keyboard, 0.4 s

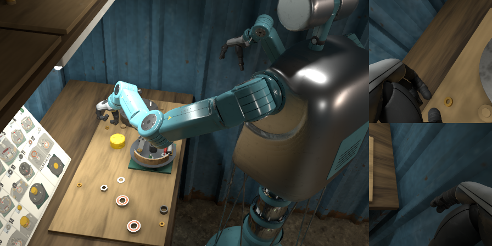R 253 709 1299, 0 100 0, -65 0 76, 96, tips 15 -12 123, 21 106 124, 4 106 125. L -244 907 1086, 2 100 -1, 90 -2 -43, 9, tips 17 -30 106, 18 -64 108, 7 -44 74. Base. Camera 962, 5 63 77, 100 -7 0

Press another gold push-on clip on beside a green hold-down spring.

L> a10 f3 w12 x1
